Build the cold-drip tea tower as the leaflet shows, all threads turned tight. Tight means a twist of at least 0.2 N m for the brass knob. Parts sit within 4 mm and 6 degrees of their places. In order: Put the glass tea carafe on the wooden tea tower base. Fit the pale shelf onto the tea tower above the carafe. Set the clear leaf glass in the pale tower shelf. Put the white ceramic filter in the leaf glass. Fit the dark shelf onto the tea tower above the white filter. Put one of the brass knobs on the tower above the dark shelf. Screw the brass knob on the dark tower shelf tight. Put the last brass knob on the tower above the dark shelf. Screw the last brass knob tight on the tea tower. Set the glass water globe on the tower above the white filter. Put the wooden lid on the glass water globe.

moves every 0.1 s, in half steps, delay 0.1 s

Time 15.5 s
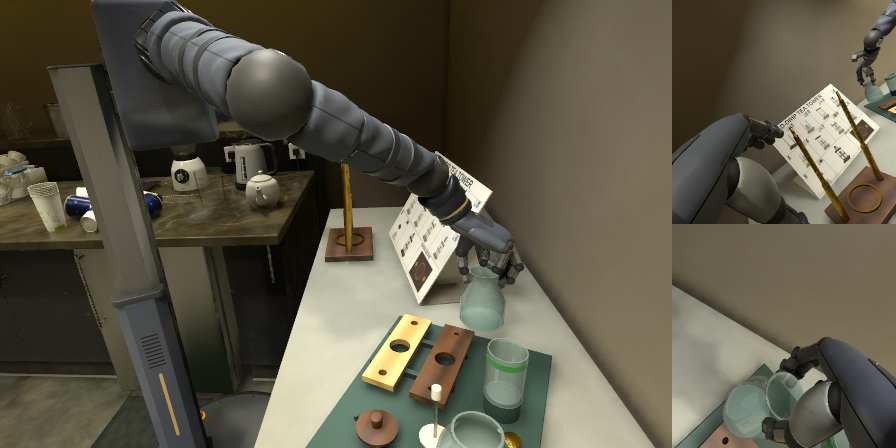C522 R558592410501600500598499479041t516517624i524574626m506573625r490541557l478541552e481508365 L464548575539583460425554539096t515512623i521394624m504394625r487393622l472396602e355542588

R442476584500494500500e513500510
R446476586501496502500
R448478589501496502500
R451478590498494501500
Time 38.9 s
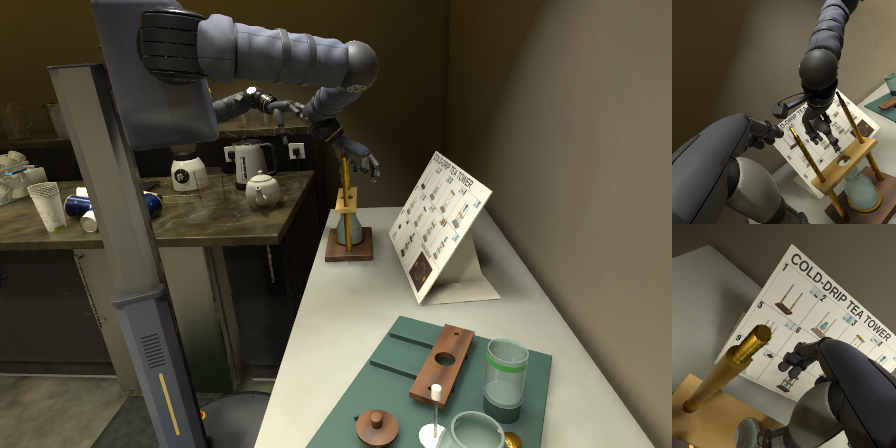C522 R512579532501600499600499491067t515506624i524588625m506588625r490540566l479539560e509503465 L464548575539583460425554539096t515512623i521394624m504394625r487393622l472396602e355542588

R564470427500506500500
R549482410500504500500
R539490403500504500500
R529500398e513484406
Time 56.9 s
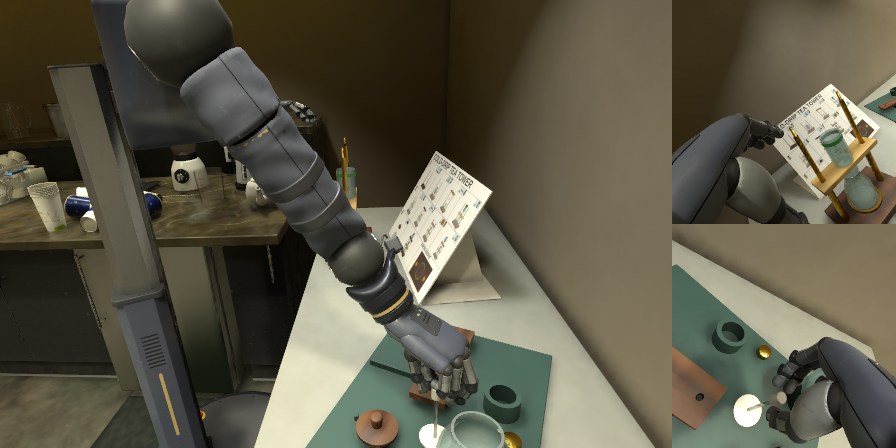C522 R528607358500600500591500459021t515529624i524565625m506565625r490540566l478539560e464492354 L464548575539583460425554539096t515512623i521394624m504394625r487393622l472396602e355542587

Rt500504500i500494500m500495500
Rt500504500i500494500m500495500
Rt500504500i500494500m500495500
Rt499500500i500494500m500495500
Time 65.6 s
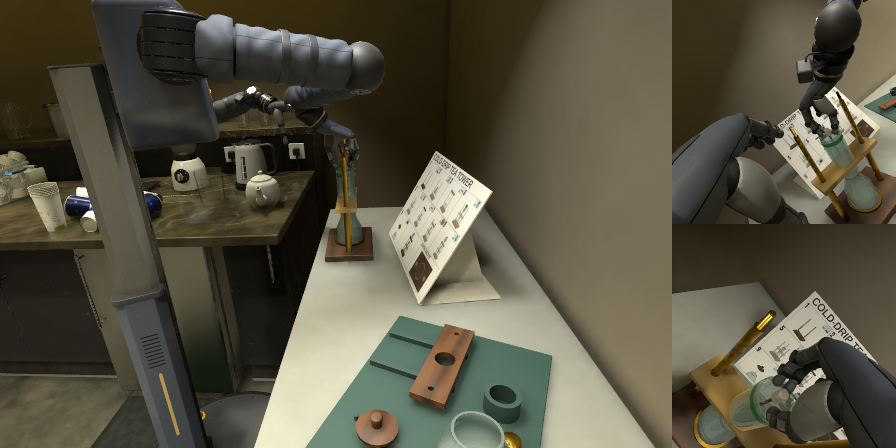C522 R500567533507600498596494529022t515528624i524566625m506565625r490541562l478540557e512504458 L464548575539583460425554539096t515512623i521394624m504394625r487393622l472396602e355542588

Rr500500502
Rr500500502l501500501
R499498498t500496500i500504500m500504500r500500502
R500474497t500487500i500512500m500513500r500500502
R500448490t500480500i500520500m500520500l500499501
R498444456498502501500t500481500i500518500m500518500e516466465
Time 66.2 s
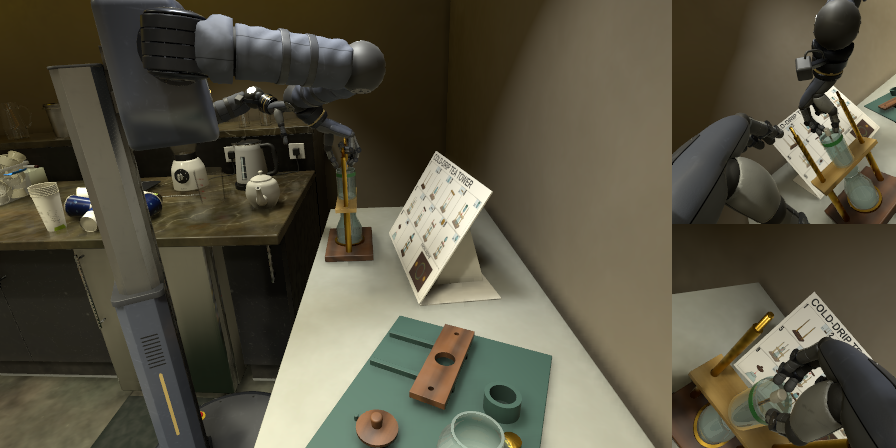C522 R500565533507600498596494529032t515524624i524570625m506570625r490540565l479540559e512503458 L464548575539583460425554539096t515512623i521394624m504394625r487393622l472396602e355542588

R499456422500504503500e520466438
R506478401501508502500
R513498393501510502500m500502500
R521518394500512503500
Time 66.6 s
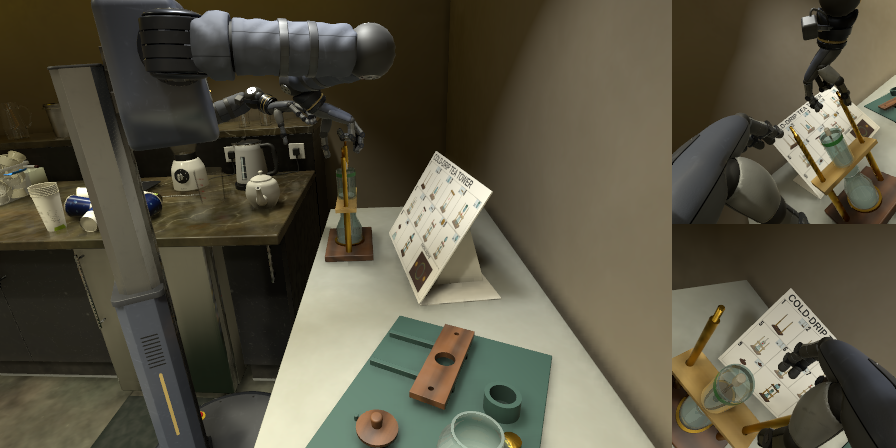C522 R500555519506600498597495526068t515505624i524588625m506588625r490540566l478539560e516497445 L464548575539583460425554539096t515512623i521394624m504394625r487393622l472396602e355543588

R525534399498514501500e503504406
R530544405500516500500
R534548410500516500500
R536554410498516501500
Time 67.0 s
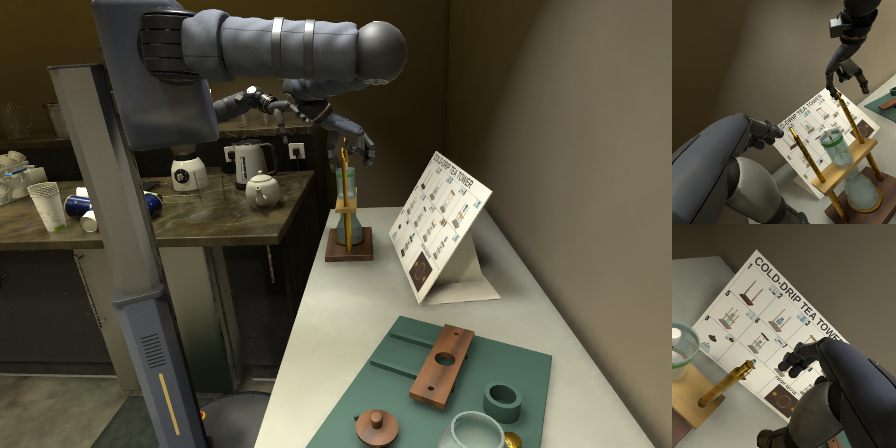C522 R505561497505600499599496516069t515505624i524588625m506589626r490540566l478539560e517499424 L464548575539583460425554539096t515512623i521394624m504394625r487393622l472396602e355542588

R538558412498518501500e480512414
R538558412501518502500e474508419
R535556412501518502500e470506419
R531552410500520500500
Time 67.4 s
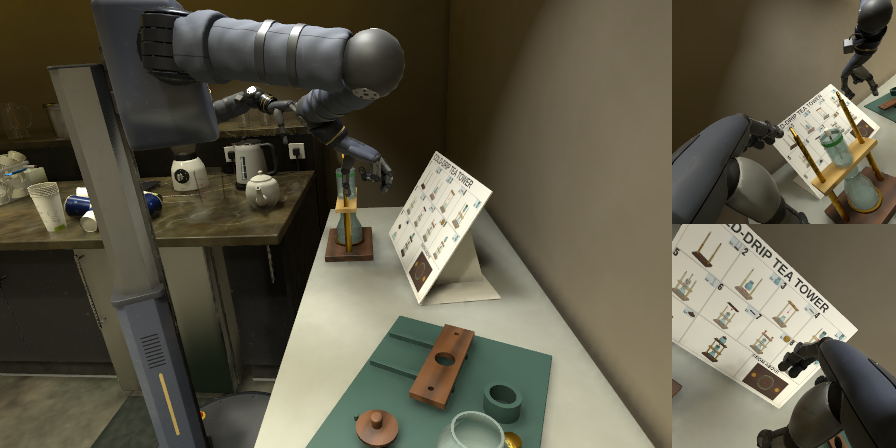C522 R514573478503600498600497503069t515505624i524588625m506589626r490540566l478539560e512502405 L464548575539583460425554539096t515512623i521394624m504394625r487393622l472396602e355543588

R530550408500520500500
R527548405500518500500
R525546402500518500500e457494429
R522542401501518502500e455488433
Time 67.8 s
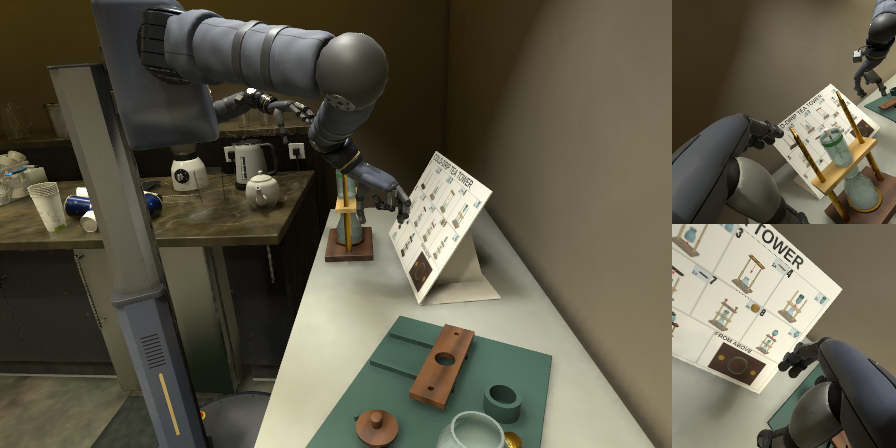C522 R520584458502600498599497488069t515505624i524588625m506589626r490540566l478539560e504504388 L464548575539583460425554539096t515512623i521394624m504394625r487393622l472396602e355542588

R522538401501518502500e452488436
R523538400500516500500e453488443
R522538399500516500500e454488452
R523536400500518500500
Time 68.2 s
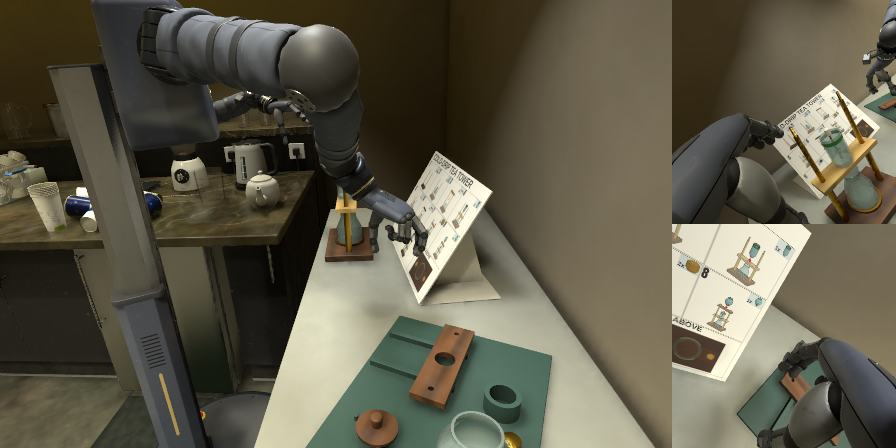C522 R525592436501600498597498476069t515505624i524588625m506589626r490540566l478539560e494502375 L464548575539583460425554539096t515512623i521394624m504394625r487393622l472396602e355542588

R526538401500518500500
R530540402502518499500
R531540404502518499500
R534542407500518500500
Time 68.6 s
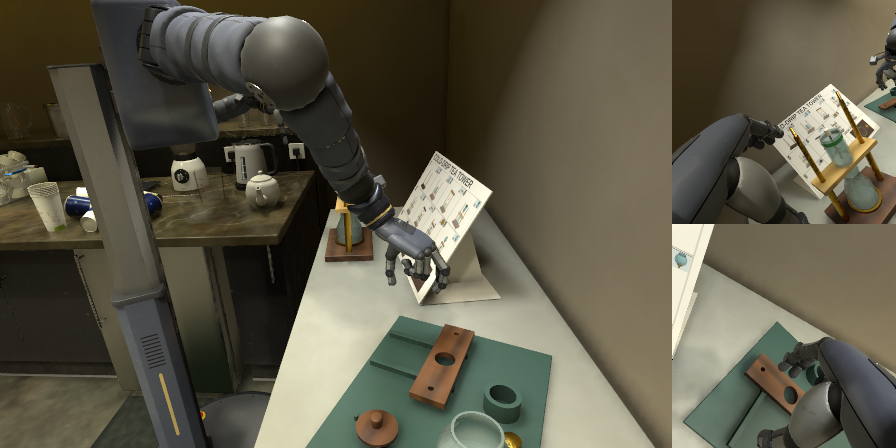C522 R531600414501600499593499463069t515505624i524588625m506589626r490540566l478539560e485500367 L464548575539583460425554539096t515512623i521394624m504394625r487393622l472396602e355542587

R536546413500518500500
R529552434501516502500e514508512
R519552457500510500500
R512532480
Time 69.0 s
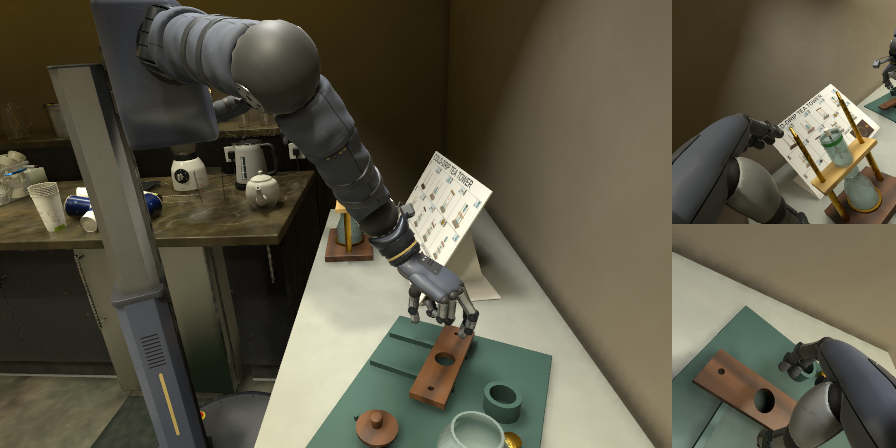C522 R538610396500600500587500451069t515505624i524588625m506589626r490540566l478539560e485501367 L464548575539583460425554539096t515512623i521394624m504394625r487393622l472396602e355542588

R502512493500502500500
hold
R498500501
hold
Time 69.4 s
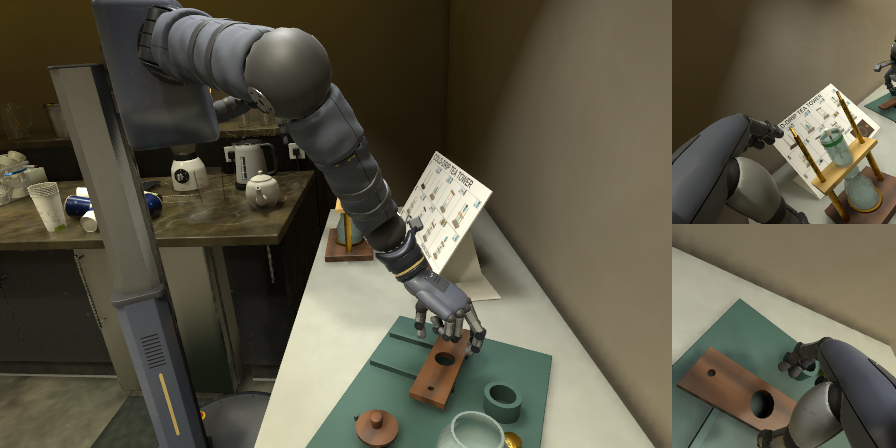C522 R540614393500600500586500449069t515505624i524588625m506589626r490540566l478539560e487503368 L464548575539583460425554539096t515512623i521394624m504394625r487393622l472396602e355542588

hold
hold
R501504502
hold
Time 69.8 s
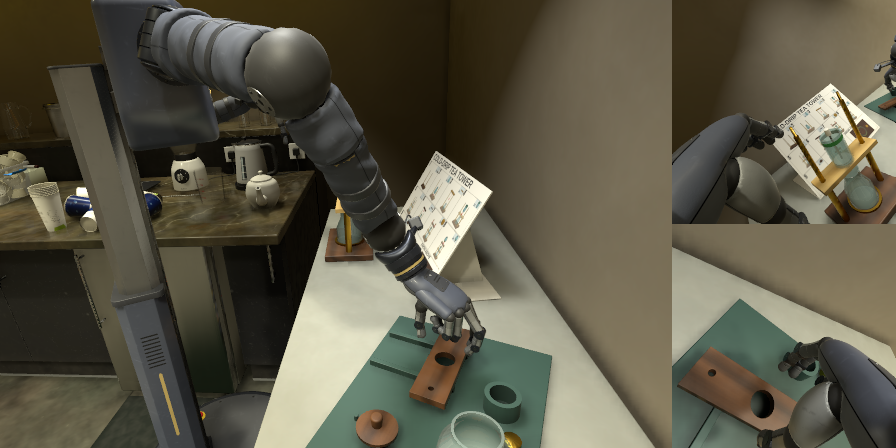C522 R540614393500600500586500449069t515505624i524588625m506589626r490540566l478539560e487503368 L465548575539583460425554539096t515512623i521394624m504394625r487393622l472396602e355542588

hold
hold
R499518498
R499534498
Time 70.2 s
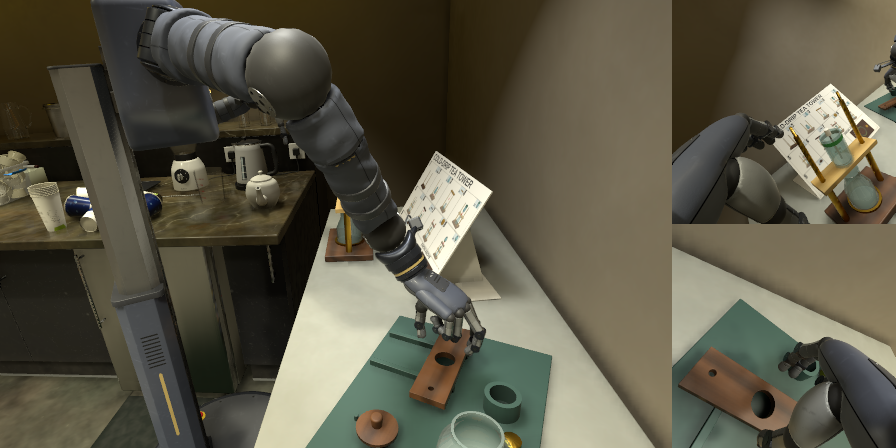C522 R540614393500600500586500449069t515505624i524588625m506589626r490540566l478539560e487503368 L464548575539583460425554539096t515512623i521394624m504394625r487393622l472396602e355542588

R500540500
R502536499
R500534500
R500530500
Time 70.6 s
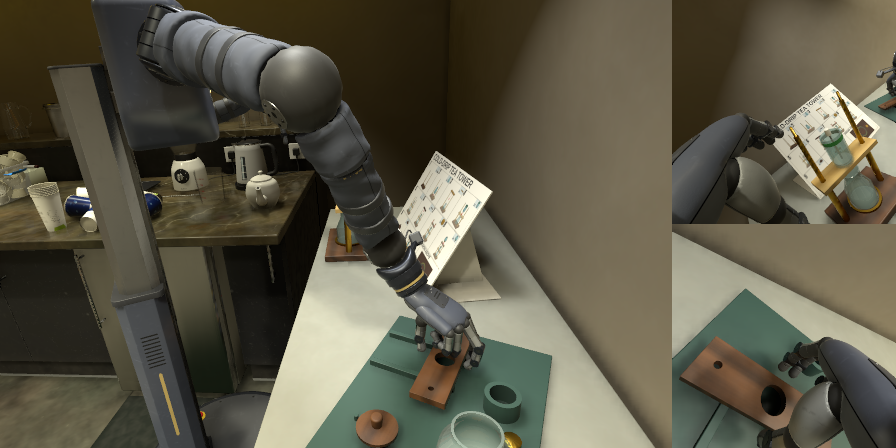C522 R540622393500600500586500449069t515505624i524588625m506589626r490540566l478539560e489507372 L465548575539583460425554539096t515512623i521394624m504394625r487393622l472396602e355542588

R500520500
hold
hold
Rt500504500i500496500m500496500
Rt500505500i500495500m500495500
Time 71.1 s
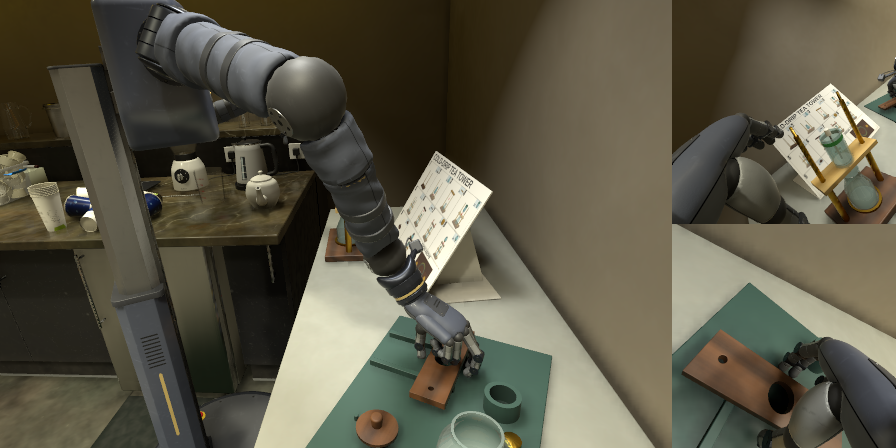C522 R540626393500600500586500449069t515505624i524588625m506589626r490540566l478539560e491510374 L464548575539583460425554539096t515512623i521394624m504394625r487393622l472396602e355542588

Rt500505500i500495500m500495500
Rt500505500i500495500m500495500
Rt500504500i500495500m500495500
Rt500504500i500495500m500495500
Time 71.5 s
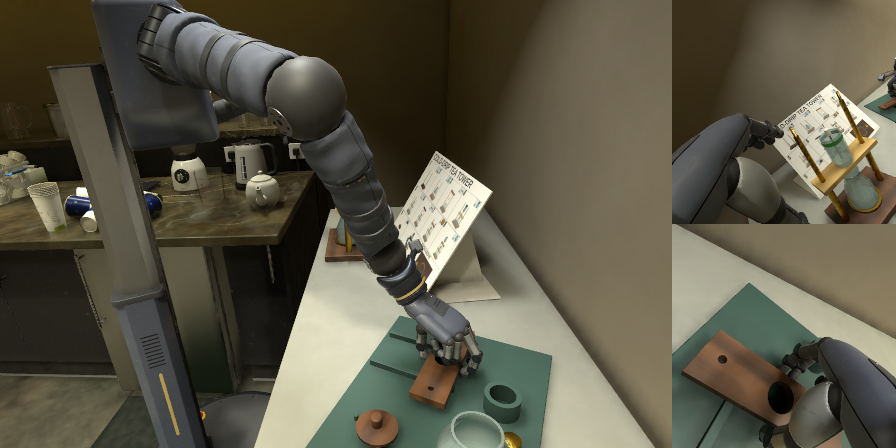C522 R540625393500600500586500449058t515510624i524582625m506583626r490540566l478539560e491510374 L464548575539583460425554539096t515512623i521394624m504394625r487393622l472396602e355542588

Rt500501500i500499500m500499500
Rt500509500i499497500m500497499r500500499l500500499
Rt501518498i499493499m500493498r500500497l501500497
Rt501523497i499490499m500490498
Ri499489499m500490498r500500497l501501497
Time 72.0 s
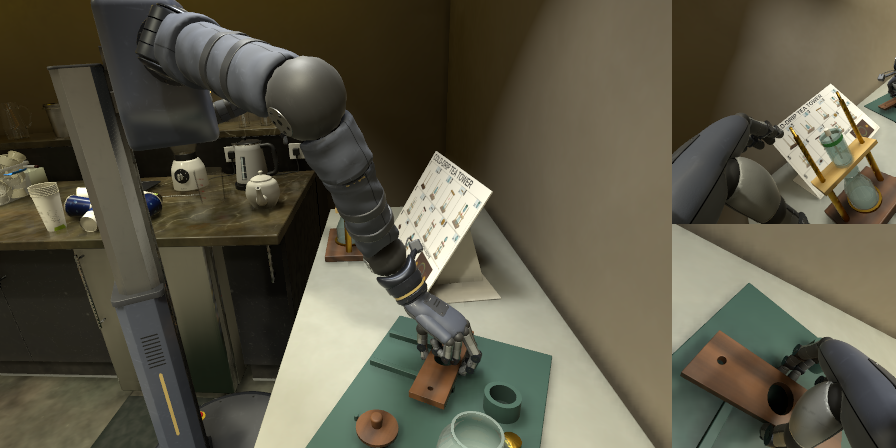C522 R540625393500600500586500449054t515512625i524581626m506581625r490540565l479539559e491510374 L464548575539583460425554539096t515512623i521394624m504394625r487393622l472396602e355542588

Rt501523496i499488498m500488497r500500497l501501497
hold
Rr500500497l500500498
hold
Ri499488499r500501497l500500498
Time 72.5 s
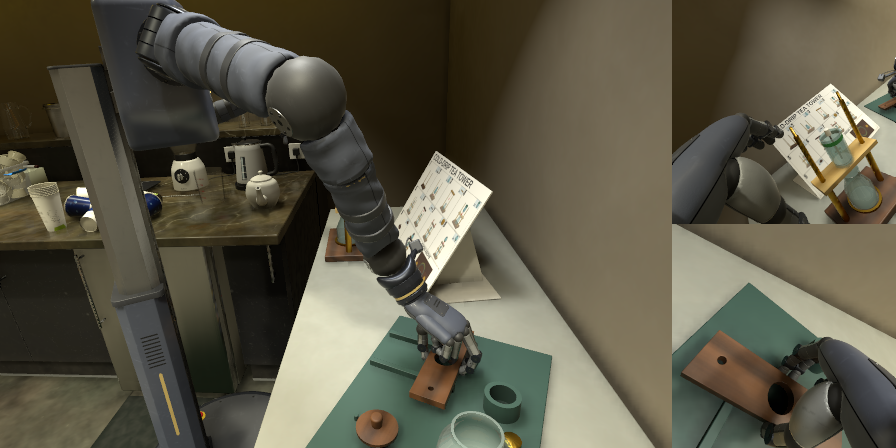C522 R540625393500600500586500449052t515513624i524580625m507580625r490540560l479540554e491510374 L464548575539583460425554539096t515512623i521394624m504394625r487393622l472396602e355542588

hold
hold
R499500498r500501498l500501499
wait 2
Rr499501499l500501499
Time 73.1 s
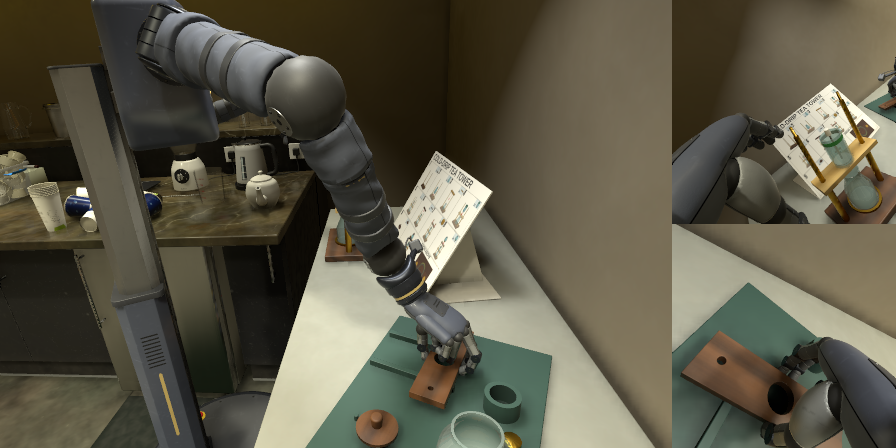C522 R540625393500600500586500449052t515513624i524580625m507580625r490542556l478541552e490510373 L464548575539583460425554539096t515512623i521394624m504394625r487393622l472396602e355542588

hold
R499488506
R497460512500498500500
R493442533500496500500
R487438561500494500500e496470488
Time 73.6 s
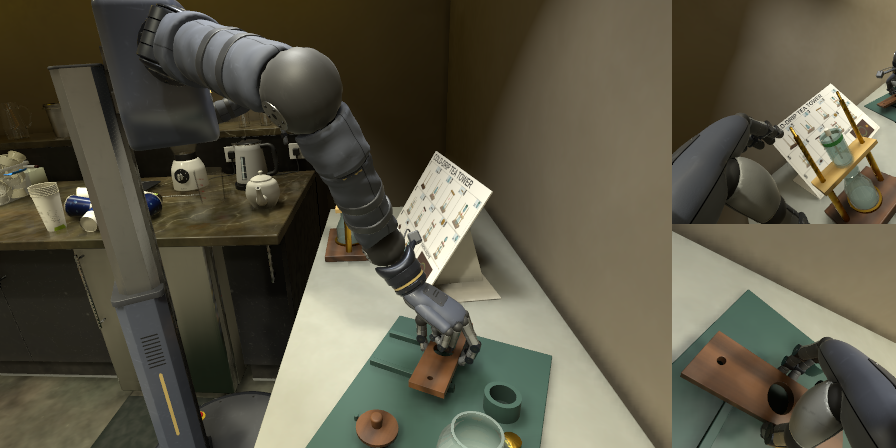C522 R539620395500600500587499450052t515513624i524580625m507580625r490542556l478542551e489508372 L465548575539583460425554539096t515512623i521394624m504394625r487393622l472396602e355542588

R484440584500492500500e504480499
R484442589500492500500e508486504
R482446590501492502500e513490510
R480448592501490502500e518494516
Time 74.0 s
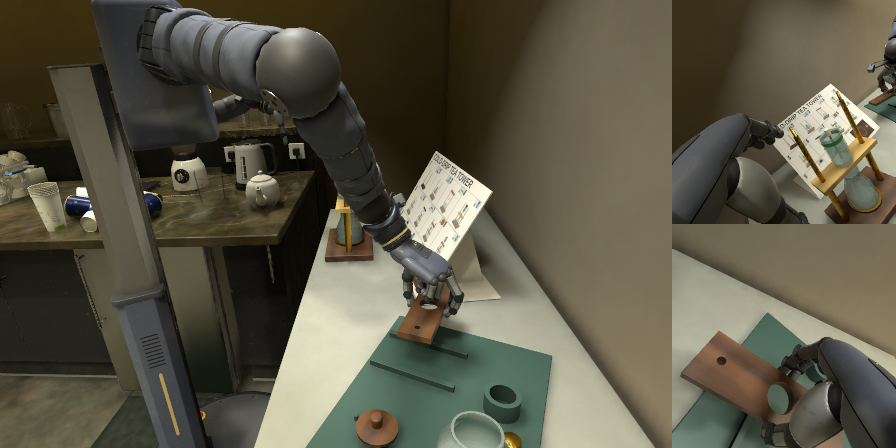C522 R536606413501600500589499455052t515513624i524580625m507580625r490542556l478542551e489503371 L464548575539583460425554539096t515512623i521394624m504394625r487393622l472396602e355542588

R480448592500490500500e523494520
R478446589500490500500e525498526
R479444590500490500500e530496532
R479444590500492500500
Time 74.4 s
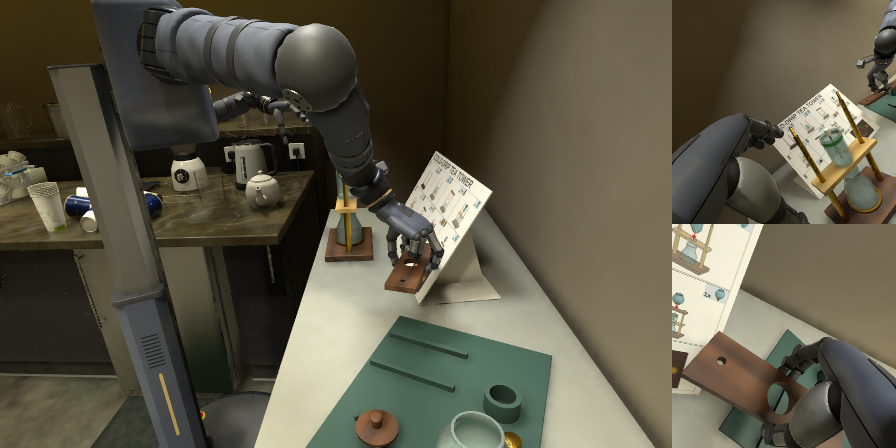C522 R531594432501600500592499462052t515513624i524580625m507580625r490542556l478542551e494502375 L464548575539583460425554539096t515512623i521394624m504394625r487393622l472396602e355542588

R480442587501492502500
R478440586501490502500
R480438584500490500500e538488552
R481436583500492500500t503523496m499489498r500501500e540482557
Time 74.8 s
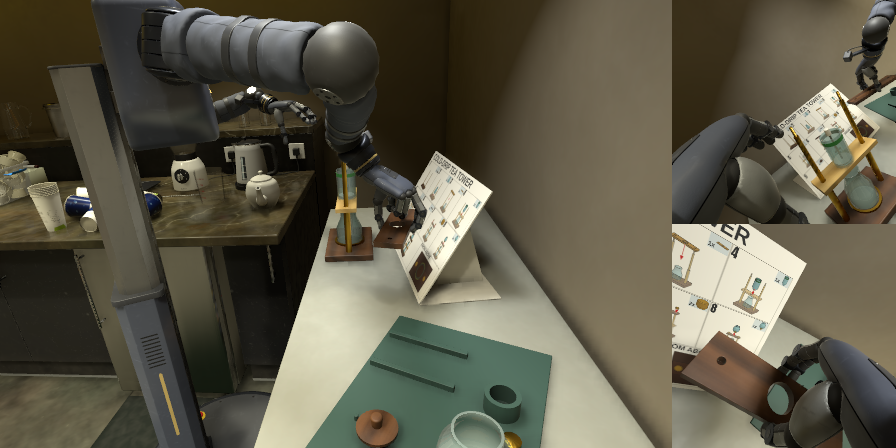C522 R526581451500600500595500468052t515513624i524580625m507580625r490542556l478542551e501501384 L464548575539583460425554539096t515512623i521394624m504394625r487393622l472396602e355542588

R481436583500492500500e538482562
R481436583501492502500e535480564
R481434583501492502500e533478568
R481434583500490500500e531474572
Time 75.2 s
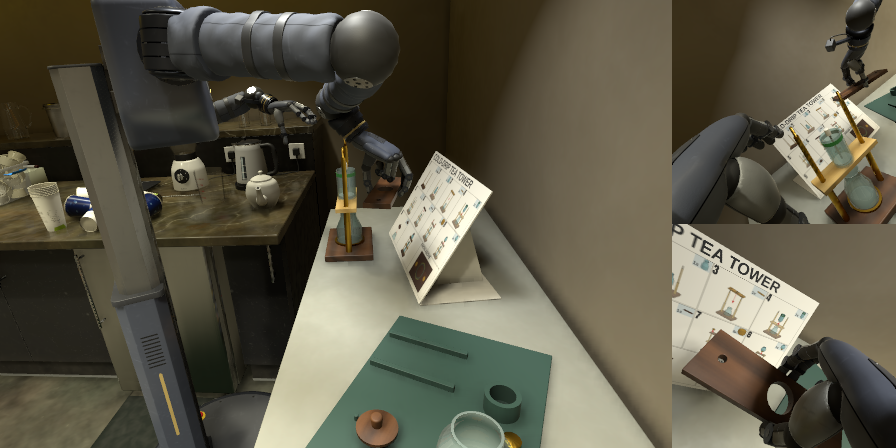C522 R522566469500600501596500474052t516513624i524580626m506580625r490543556l478542551e510497397 L464548575539583460425554539096t515512623i521394624m504394625r487393622l472396602e355542588

R480438584500490500500t500522496e528474577
R477442587500492500500e525476580
R476446590502492499500e520476586
R473452592501490502500e513462594 Le501500502
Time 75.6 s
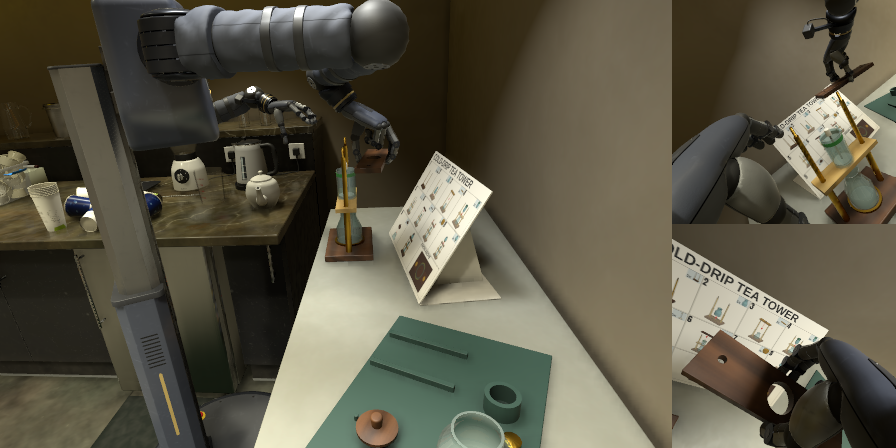C522 R518552488500600501598500480053t516513624i523580626m506580625r490543556l478542551e516492414 L464548575539583460425554539096t515512623i521394624m504394625r487393622l472396602e355542588

R470458595501490502500e505446600
R467464597502492499500e498438604
R464474597502492499500e489456605
R463482598500492500500e485480598
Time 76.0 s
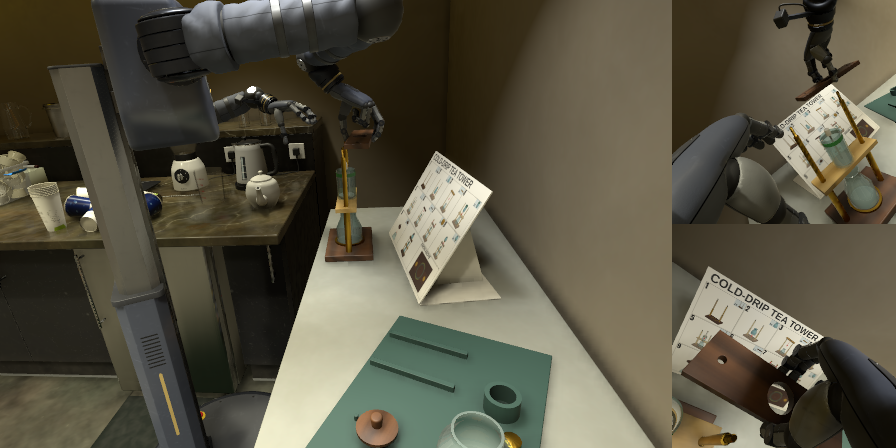C522 R511543509501600501599499487053t516513624i523580626m506580625r490543556l478542551e517482436 L465548575539583460425554539096t515512623i521394624m504394625r487393622l472396602e355542588

R463494595501492502500e480496594
R464506590501492502500
R472520571502494499500
R481534540502496499500
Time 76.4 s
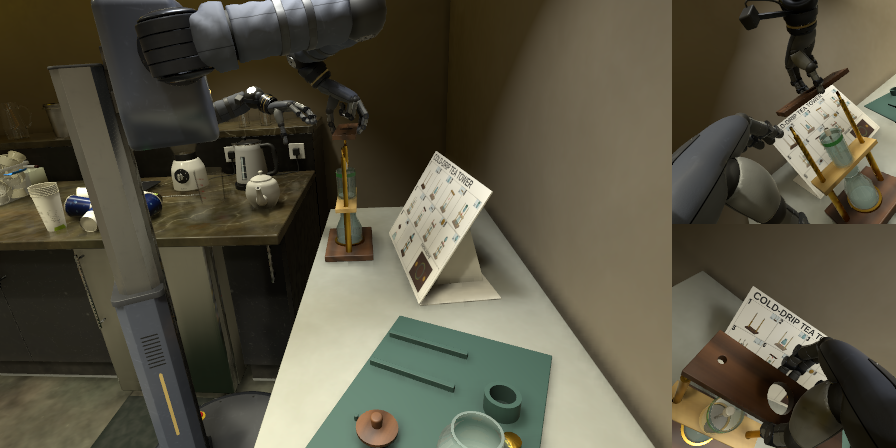C522 R503543529500600501600500493053t516513624i523580626m506580625r490543556l478542551e513480457 L464548575539583460425554539096t515512623i521394624m504394625r487393622l472396602e355542588

R492532516
R498518501
hold
hold
